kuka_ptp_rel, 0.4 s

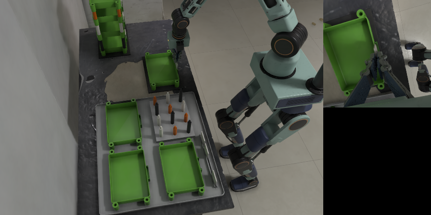R joints 46 37 19 114 -41 32 -85, 412 -271 96, 0 -17 -98, -100 0 1, 3. Torso joints 371. Base. Camera 653 800 1128, -9 -60 -80, -99 16 -1

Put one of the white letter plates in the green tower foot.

PTP_REL {A1 -0.76, A2 1.09, A3 -0.78, A4 -0.27, A5 -0.74, A6 -0.80, A7 0.87}
GRIP(0.5)
